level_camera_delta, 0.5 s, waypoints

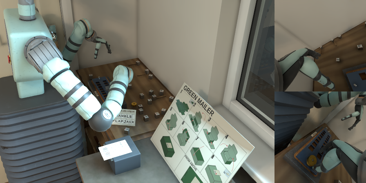R -115 865 1275, 0 100 0, -40 0 92, 25, tips 9 15 104, 13 68 106, 5 37 63. L -192 761 1538, 5 100 -7, -70 -2 -71, 81, tips 12 10 103, 20 -89 104, 5 -89 105. Base. Camera 933, 0 55 84, 100 0 0

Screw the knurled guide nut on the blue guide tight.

R492501489500500500505t506496501i500499500m500500499 L500500500500500500500t500500500i500500500m500499500 B500500500
